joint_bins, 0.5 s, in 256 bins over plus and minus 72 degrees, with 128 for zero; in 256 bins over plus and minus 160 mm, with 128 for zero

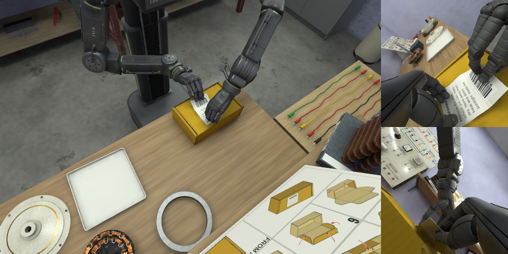R joints -2 25 -52 114 96 53 -97, 451 -67 103, 87 -7 -49, 49 14 86, 0, tips 13 34 104, 18 42 106, 3 41 105, -10 38 102, -23 39 92. L joints 88 14 -114 77 113 -31 -34, 531 -66 94, 5 0 -100, -13 99 -1, 28, tips 13 -19 104, 17 -59 105, 3 -60 105, -10 -60 102, -23 -62 92. Torso joints 754. Base. Camera 812 -419 778, -36 32 -88, 57 82 6

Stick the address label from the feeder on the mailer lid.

128 128 128 128 128 128 128 0 128 128 128 128 128 128 128 128 128 128 128 128 128 128 128 127 128 128 127 128 128 128 88 128 128 128 128 128 128 128 128 128 128 128 128 128 128 128 128 128 128 128
